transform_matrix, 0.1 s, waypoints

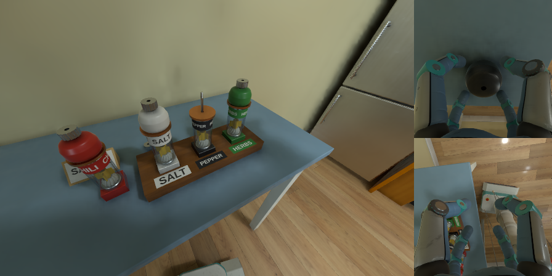R 296 -413 1124, -1 0 -100, -80 59 1, 49, tips 0 -31 123, 32 0 123, 0 32 123, -32 0 123. L 220 447 842, 0 1 -100, -47 -88 -1, 67, tips 0 40 123, 40 0 123, 0 -40 123, -40 0 123. Base. Head -13 42. Camera 157 -18 1127, 73 -16 -67, -22 -98 0
right matrix: -0.595 -0.804 -0.012 0.296 -0.804 0.595 0.001 -0.413 0.006 0.010 -1.000 1.124; gripper: 0.049; thumb: 0.000 -0.031 0.123; index: 0.032 0.000 0.123; middle: 0.000 0.032 0.123; ring: -0.032 0.000 0.123
left matrix: 0.881 -0.473 -0.001 0.220 -0.473 -0.881 0.007 0.447 -0.004 -0.006 -1.000 0.842; gripper: 0.067; thumb: 0.000 0.040 0.123; index: 0.040 0.000 0.123; middle: 0.000 -0.040 0.123; ring: -0.040 0.000 0.123
base: 0.000 0.000 0.000
head: -0.221 0.731

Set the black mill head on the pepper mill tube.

right matrix: -0.594 -0.804 -0.012 0.296 -0.804 0.595 0.001 -0.413 0.006 0.010 -1.000 1.124
left matrix: 0.879 -0.477 0.001 0.220 -0.477 -0.879 0.008 0.448 -0.003 -0.007 -1.000 0.842; gripper: 0.050; thumb: 0.000 0.028 0.123; index: 0.028 0.000 0.123; middle: 0.000 -0.028 0.123; ring: -0.028 0.000 0.123
head: -0.222 0.729
